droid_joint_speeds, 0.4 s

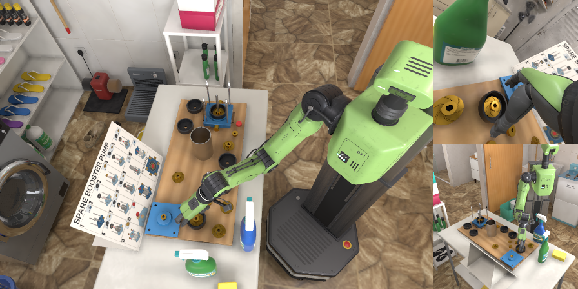R joints 19 13 106 -91 5, 553 -268 83, -5 -16 -99, 99 -15 -2, 96, tips 15 -12 123, 24 104 125, 7 106 125, -10 40 66. Torso joints 731. Base. Camera 670 126 1169, -29 -45 -84, -78 63 -7

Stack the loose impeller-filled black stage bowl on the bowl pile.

[-0.09, 0.09, 0.07, 0.09, 0.15, 0.24, -0.002, 0.043, 0.003, 0.001, -0.035, 0.002, 0.000, -0.031, 0.000, 0.000, 0.000, 0.000, 0.000, 0.000, 0.000, 0.000]
